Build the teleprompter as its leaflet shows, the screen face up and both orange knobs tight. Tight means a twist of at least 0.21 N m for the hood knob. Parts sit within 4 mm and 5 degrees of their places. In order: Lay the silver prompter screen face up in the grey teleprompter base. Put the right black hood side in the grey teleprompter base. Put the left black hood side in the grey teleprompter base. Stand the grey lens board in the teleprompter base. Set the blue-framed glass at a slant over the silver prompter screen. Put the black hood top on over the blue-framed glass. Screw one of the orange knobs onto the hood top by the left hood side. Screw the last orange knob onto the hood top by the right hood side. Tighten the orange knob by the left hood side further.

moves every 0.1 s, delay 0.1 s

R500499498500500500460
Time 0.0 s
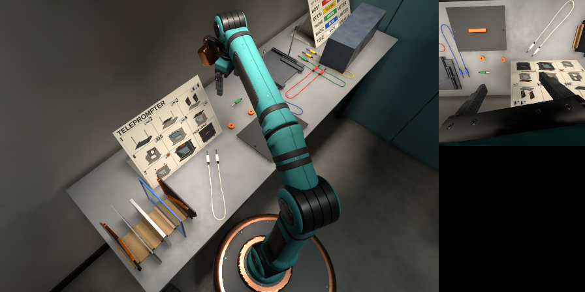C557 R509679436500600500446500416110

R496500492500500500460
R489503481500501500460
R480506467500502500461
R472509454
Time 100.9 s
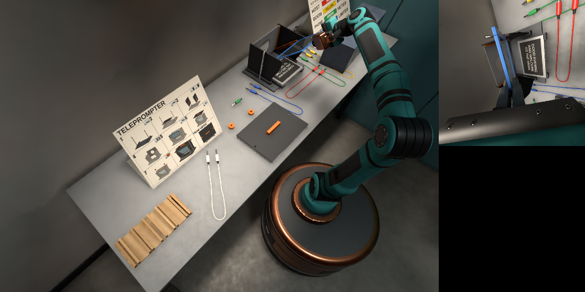C557 R611698527449570550550571451005

R496505503
R497503502
R498503501
R499501500
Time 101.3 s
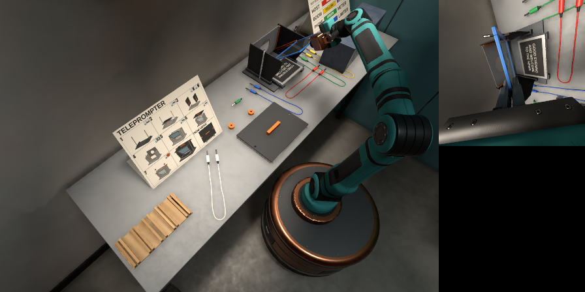C557 R609700529448570549550571451005

hold
hold
R498502501
R496506503
R490513508
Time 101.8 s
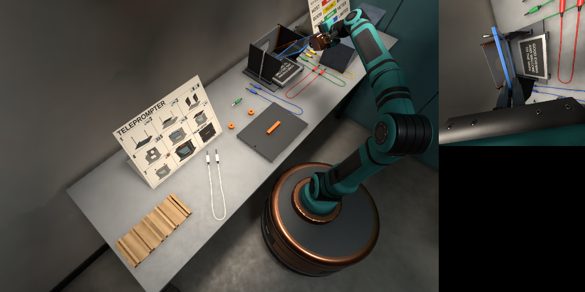C557 R608701529448570549550571451005

R486519512
R482524516499500499500
R480526518
R480527518
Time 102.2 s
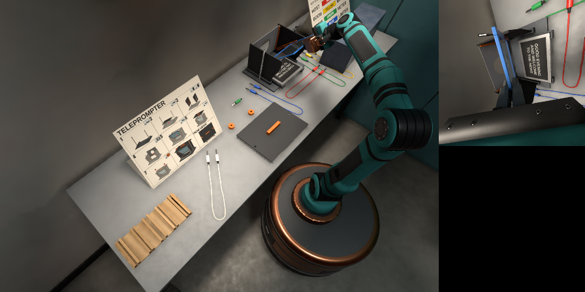C557 R604707534449570549550571451005

R479527518
R480528518
R480527518
R481525517
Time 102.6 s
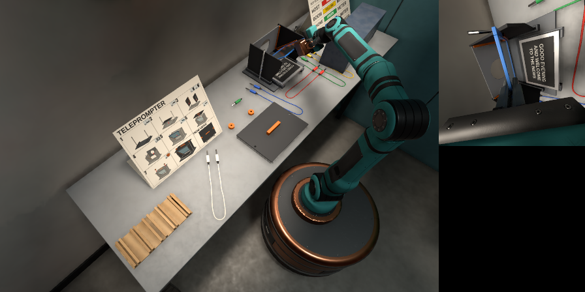C557 R597717540449571549551571451005

R484521514
R488516510
R492510506
R495506503
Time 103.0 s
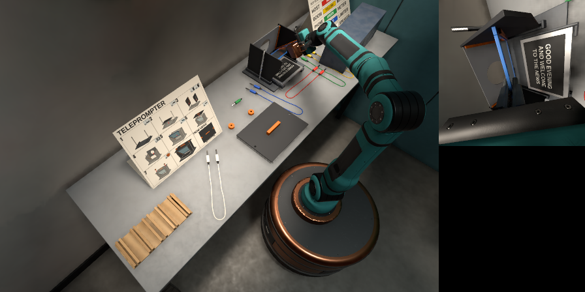C557 R591724546449571549551571451005

R497503501
R499501500
hold
hold
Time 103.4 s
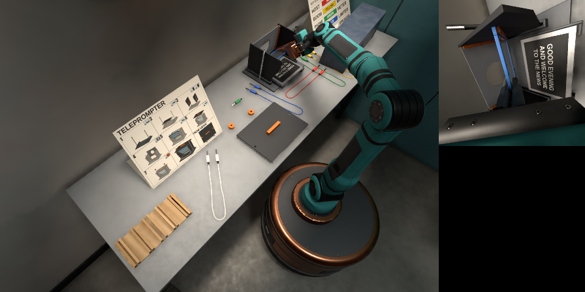C557 R590725546449571549551571451005

R500500499500500500522
hold
hold
hold
